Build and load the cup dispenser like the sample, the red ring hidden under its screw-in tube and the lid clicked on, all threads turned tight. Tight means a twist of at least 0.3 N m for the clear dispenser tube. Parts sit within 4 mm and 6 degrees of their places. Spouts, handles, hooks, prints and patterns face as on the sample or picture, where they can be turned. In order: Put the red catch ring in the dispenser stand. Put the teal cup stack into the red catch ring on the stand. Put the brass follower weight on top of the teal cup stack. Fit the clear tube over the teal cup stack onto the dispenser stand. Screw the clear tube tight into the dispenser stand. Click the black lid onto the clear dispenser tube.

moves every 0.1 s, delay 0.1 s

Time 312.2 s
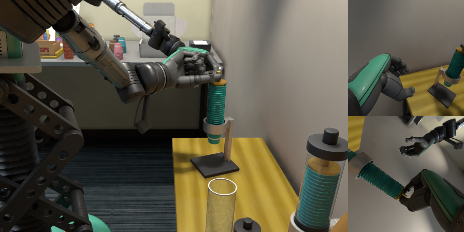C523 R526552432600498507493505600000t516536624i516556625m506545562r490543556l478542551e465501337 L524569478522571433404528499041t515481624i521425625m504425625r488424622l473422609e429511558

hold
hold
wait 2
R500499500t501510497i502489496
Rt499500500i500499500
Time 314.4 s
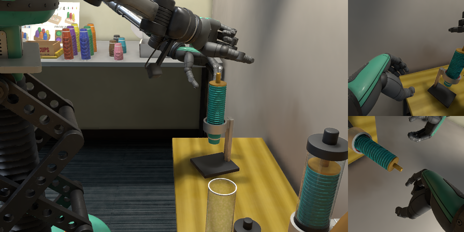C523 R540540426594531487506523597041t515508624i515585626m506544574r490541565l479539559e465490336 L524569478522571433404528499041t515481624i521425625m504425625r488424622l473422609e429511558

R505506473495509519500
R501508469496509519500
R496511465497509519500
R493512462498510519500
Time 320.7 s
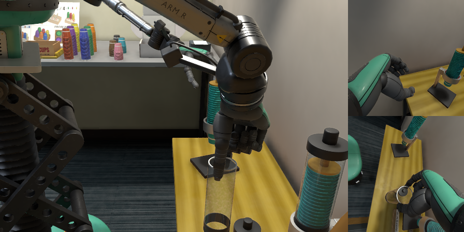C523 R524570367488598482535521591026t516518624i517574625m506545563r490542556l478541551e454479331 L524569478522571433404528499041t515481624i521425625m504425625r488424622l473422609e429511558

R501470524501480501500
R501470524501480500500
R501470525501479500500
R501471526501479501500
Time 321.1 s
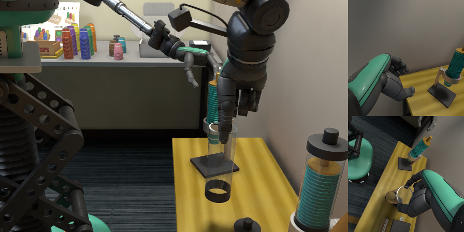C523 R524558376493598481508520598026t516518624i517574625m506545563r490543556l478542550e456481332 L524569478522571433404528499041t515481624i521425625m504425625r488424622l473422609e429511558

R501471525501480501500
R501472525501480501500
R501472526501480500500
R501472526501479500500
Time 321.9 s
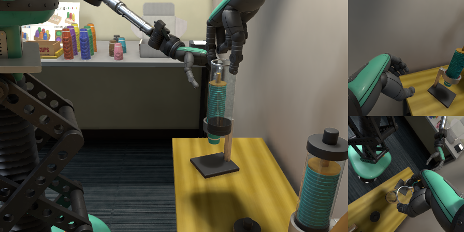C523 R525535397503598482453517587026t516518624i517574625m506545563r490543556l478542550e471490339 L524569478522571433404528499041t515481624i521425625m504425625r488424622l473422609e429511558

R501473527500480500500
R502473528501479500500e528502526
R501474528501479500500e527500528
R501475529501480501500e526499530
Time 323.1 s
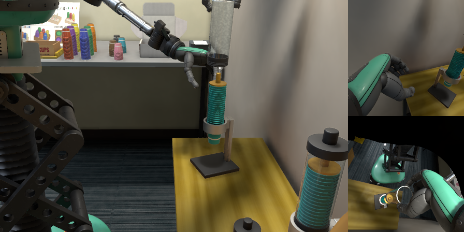C523 R527513432513599492404515523026t516518624i517574625m506545563r490543556l478542550e497483371 L524569478522571433404528499041t515481624i521425625m504425625r488424622l473422609e429511558

R499516500501495500500e499499498
R499509500
Rt504530491
R500500500500500500500
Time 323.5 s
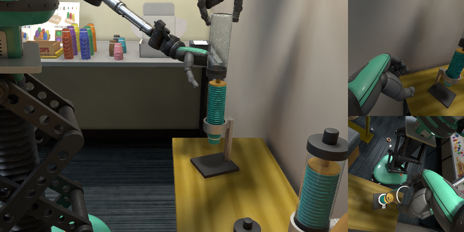C523 R527520433514599495402514515026t516518624i517574625m506545563r490543556l478542550e497483371 L524569477522571433404528499041t515481624i521425625m504425625r488424622l473422609e429511558

hold
hold
R500504500499500498500 L499504493
R500509501498500497500 L498510486
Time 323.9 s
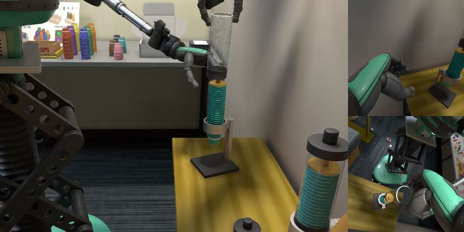C523 R527520433514599495402514515026t518518624i517574625m506545563r490543556l478542550e497483371 L524569478522571433404528499041t515481624i521425625m504425625r488424622l473422609e429511558

R500513501 L497518476
R500514500499500499500 L497524469
R500518500 L496529461
R500522500 L495533456
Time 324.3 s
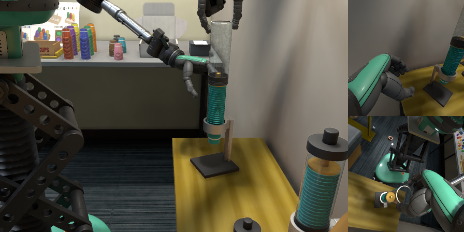C523 R527524433516598493403517515026t518518624i517574625m506545563r490543556l478542550e497484371 L524574471522571433404528499041t515481624i521425625m504425625r488424622l473422609e431518553

R500528500 L494535452
R500534500 L495536452
R499535500e499509499 L496533457
R499532500 L497530463e497526461
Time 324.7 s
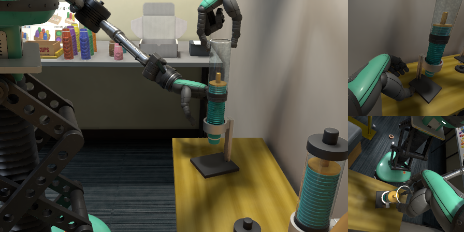C523 R528535433516598492403517515026t518518624i517574625m506545563r490543556l478542550e497489370 L522589451522571433404528499041t515481624i521425625m504425625r488424622l473422609e432533539

R499524500 L499527472e496521464
R500517500 L501526479e494520466
R500508500t501530491 L503524488e492517470
L502523493e491515473
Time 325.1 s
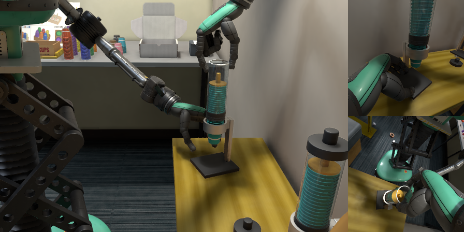C523 R527546433517598492403518515026t518518624i517574625m506545563r490543556l478542550e497491370 L522601439522571433404528498041t515481624i521425625m504425625r488424622l473422609e430542524

L501519497e491512477
L499520499e490511479
L498520499t495502501e491509483
L499519499t493504501r498502501e494507487
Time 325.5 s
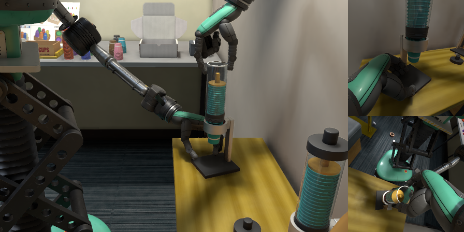C523 R526546434517598492403518515026t517518624i517574625m506545563r490543556l478542550e497491370 L523605437523570432404529498038t520478623i521425625m504425625r490423621l473422609e428546516

Lt491506502r496504501e495506489
Lt489508502r496505501
R504501499 Lt488509501r496506501
Lt487510501r496507501
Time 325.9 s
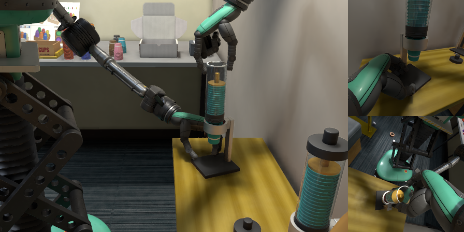C523 R526547434517598492403518515026t517518624i517574625m506545563r490543556l478542550e497492370 L522605437523570432405530498036t521476624i521425625m504425625r490421621l473422609e428546517

Lt486510501r495507501
R506502498 Lt485511501r496507501
R507503498 Lt484511500r496507501
R507503498 Lt484511500r496507501
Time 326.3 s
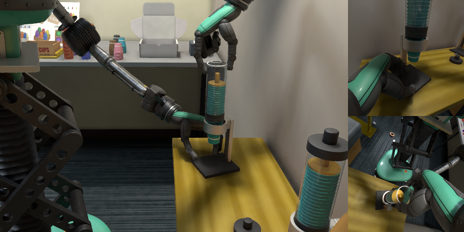C523 R526546433517598492403518515026t517518624i517574625m506545563r490543556l478542550e497492370 L522605437523570432405530498038t520478624i521425625m504425625r489422621l473422609e428546517

Lt483512500r496507501
Lt482512500r496507500
hold
Lt481513499r497507500
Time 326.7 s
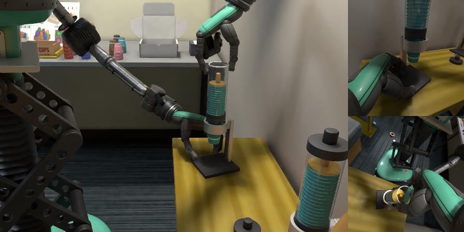C523 R527547433517598492403518515026t517518624i517574625m506545563r490543556l478542550e497492371 L523604437523570432405530498039t518479624i521425625m504425625r488423622l473422609e428546517

hold
R505504498501500501500 Lt481514499r497508500
R505507497 Lt480514498
R505509497
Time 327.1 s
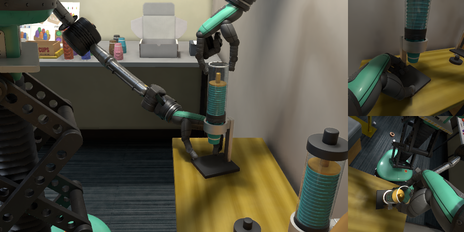C523 R527547433517598493403518515026t517518624i517574625m506545563r490543556l478542550e497492371 L523604437523570432404530498039t518479624i521425625m504425625r487423622l473422609e428546517

R504508498500503501500 Lt479515498r498508500
R504506499500513501500
R505505500500525501500 Lt479515498
R506505500500539501500 Lt478515498
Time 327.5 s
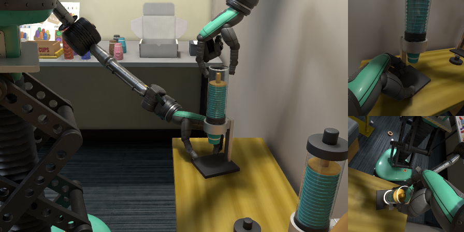C523 R528549433516598492404517521026t517518624i517574625m506545563r490543556l478542550e497493370 L523604437523570432405530498040t517480624i521425625m504425625r487424622l473422609e428546516

R507505500500550501500e487499476 Lr499508500
R507505500500555500500e484497472 Lt477515498
R507505499500556500500e481496470
R507505498500556500500e480496471 Lt477515497
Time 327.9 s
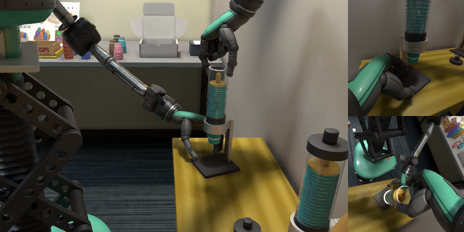C523 R528549433508598484434517573026t517518624i517574625m506545563r490543556l478542550e492492362 L523604437523570432404530498040t517480624i521425625m504425625r487424622l473422609e428546516

R507505498501556501500 Lt476516497
R507505498501555501500
R506505497500555500500 Lr499508500
R506505497500556500500 Lt476516497
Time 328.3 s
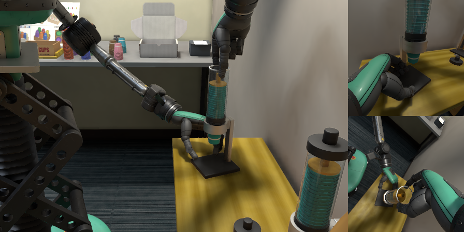C523 R529549433494598483502517599026t517518624i517573625m506545563r490543556l478542550e485491351 L523604437523570432404529498040t517480624i521425625m504425625r487424622l473422609e428546517

R505505497500556500500
R505505496500556500500 Lr500508499
R505505496500556501500
R504505496500556501500e503498502
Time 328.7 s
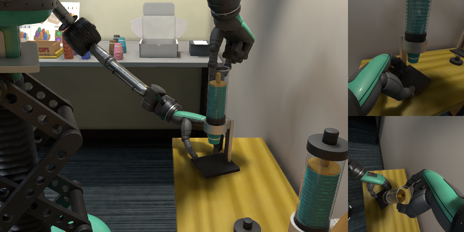C523 R529549432484598491569517570026t517518624i517573625m506545563r490543556l478542550e479490346 L523604437523570432404529498040t517480624i521425625m504425625r487424622l473422609e428546517

R503505497500556500500 Lt476517497
R503504497499555500500 Lr499509500
R503505497499556501500
R503505497499556501500
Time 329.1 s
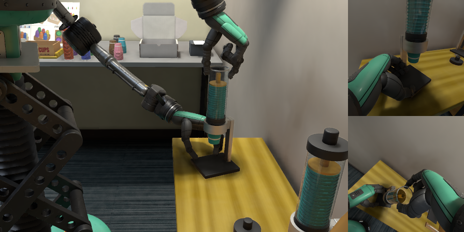C523 R529549432482598504598517512026t516518624i517573625m506545563r490543556l478542550e482490348 L523604437523570432404529498040t518480624i521425625m504425625r488424621l473422609e429545517

R502504497499556500500e523504528 Lt476517497
R502504498499556500500e522505529
R502504498499556501500e521506532
R501504499499556501500e518508531
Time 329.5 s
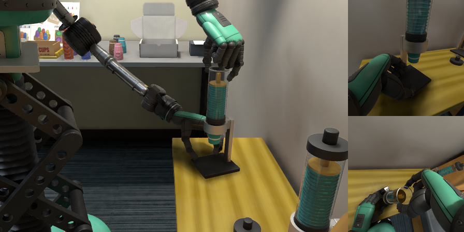C523 R528549431491598516573518434027t516518624i517573625m506545563r490543556l478542550e490492358 L523604437523570432404529497040t518480624i521425625m504425625r488424622l473422609e429546517

R501504499499552501500e515505528
R502504500499543501500e511499521 Lt476518497
R503504500500531501500e508494514
R503504499500516501500e504494507
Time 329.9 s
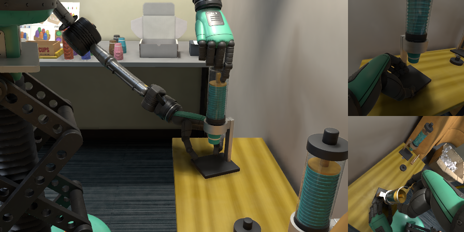C523 R528549432503598518514518403026t515518624i517573625m506545563r490543556l478542550e496494369 L523604437523570432404529497040t518480624i521425625m504425625r488424622l473422609e428546517

R503504499500506501500
hold
hold
R504504499500499501500t504528493i502473492
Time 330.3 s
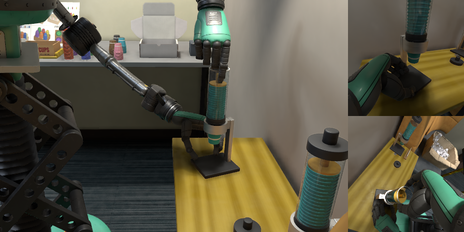C523 R528549432505598518500518402026t515518624i517573625m506545563r490543556l478542550e497492370 L523604437523570432404529497040t518480624i521425625m504425625r488424622l473422609e429546517

R504504499500497501500t502513498i500488498 Lr498508499
R504504499500497500500t499500500i501500500 Lt477518497
R504504499500496500500t500499500i501501500
R504504499500495501500t500499500i501501500 Lt477518497
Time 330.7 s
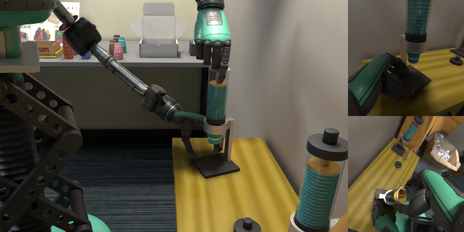C523 R528549432505598518503518402029t515516624i516575626m506545563r490543556l478542550e497492370 L523604437523570432404529498040t517480624i521425625m504425625r487424621l473422609e429546517

R504503499500492501500t500499500i500502500 Lt492505500i500502499m500501500r500503500
R504502499500484501500t500497500i500503500 Lt497494500i500506499m500503500r500501500
R505502499501474500500t499493500i499508500m500499505r500498504l500498504 Lt498485498i500509499m500504499r500501501
R506502498501461500500t500495500m500498507l500499503 Lt496485498i500508499m500504499
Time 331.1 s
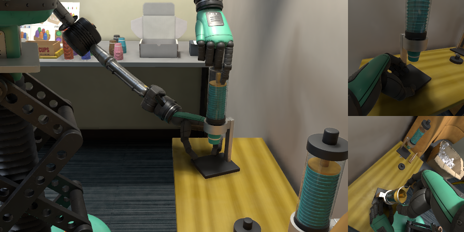C523 R528550432501598518519517403033t515514624i517578625m506545563r490543556l478542551e496492369 L522605437523570433404529498033t521477623i521429625m504427625r490421621l473422609e428546517

R506502498501449501500t500498500i499503500m500499507r500498507l501498505e486492475 Lt495492499i500502500m500501500r497504501
R506502499501443501500i499500500m500500506r500499504l501499503e482492471 Lt496502500i500497500m500499500
R505501500501441501500r500500504e478495468 Lt498508502i500495501
R505502501501441500500r500500502l500500502e477496470 Lt497509502i500495500m499498500
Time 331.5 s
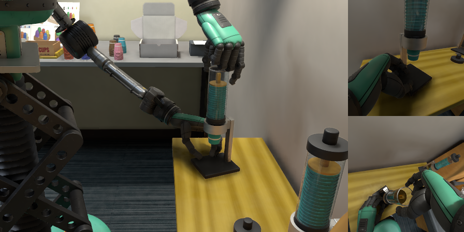C523 R529550431489598516577519438038t515510624i515583626m506543572r490541563l478539556e491489360 L523606437525571434405532498021t518466621i521432624m505429624r491422620l473422609e426548515

R505502501501441500500m500500501r500500502 Lt497510503i500496501
R504502501501441501500r500500502l500500502 Lt497511503m499498501
R504501501501441501500 Lt497512503i500498501
R504501502501441501500l501500502 Li500499500
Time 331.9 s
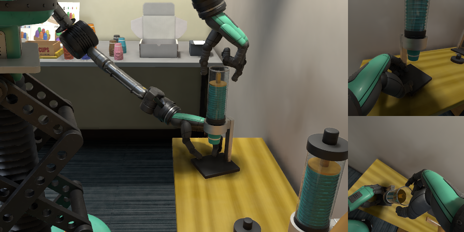C523 R529550432480598502597519514038t515510624i515583626m506543574r490541565l478539558e483488349 L523606437525570434405532498025t518467622i521427625m504427625r491422620l473422609e426548515

R503502502501442501500r500499501 Lt497513502m500499500
R502502502501442501500 Li500499500
R502501502501441501500e508500508
R502501502501441501500 Lm500499500
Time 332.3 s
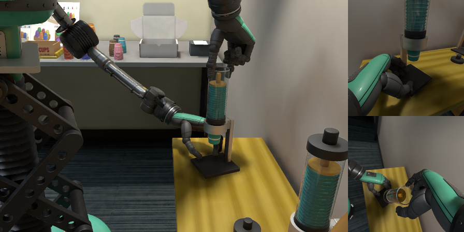C523 R529549432484598487557520580038t515510624i515583626m506543574r490540566l479539560e480489346 L523606437525570433405532498026t518468622i521426625m504426625r491423619l473422609e426548515

R501501501501441501500
R500502501500441501500e519502521
R500501501500440500500
R501502500500440500500
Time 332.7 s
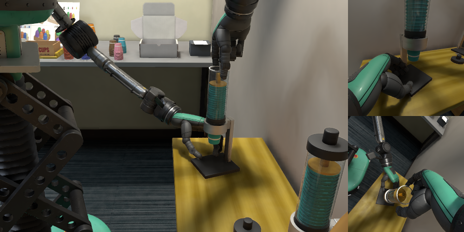C523 R529549432496598480491520598038t515510624i515583626m506543574r490540566l479539560e486489353 L523606437525570434405532497027t518468621i521426626m504426625r491423619l473422609e426547515

R500502499500441500500 Lt497513503
R500502498500441500500e517500528
R501501498500441500500
R502501497500441500500
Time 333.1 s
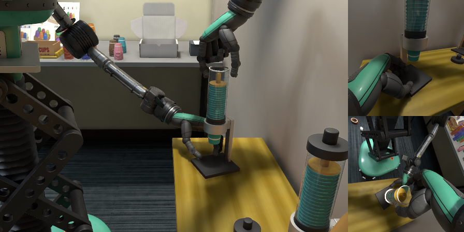C523 R528549432514598485417520552038t515510624i515583626m506543574r490540566l479539560e494490364 L523606437525570434405532497027t518468622i521426626m504426625r491423619l473422609e426548515

R501502497499441500500e511498522
R502502496499441499500
R503501496500443499500
R503501497500453500500e503495507
